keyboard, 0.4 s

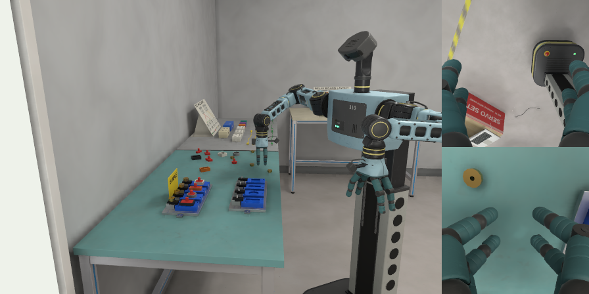R 203 536 1749, 0 100 -1, -9 -1 -100, 36, tips 18 -26 131, 19 26 131, -19 26 131, -19 -26 131. L 434 421 956, 0 100 0, -37 0 93, 112, tips 19 66 131, 19 -66 131, -19 -66 131, -19 66 131. Base. Camera 621, -1 25 97, 100 3 0

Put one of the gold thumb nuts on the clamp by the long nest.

R> d19 f16 w37
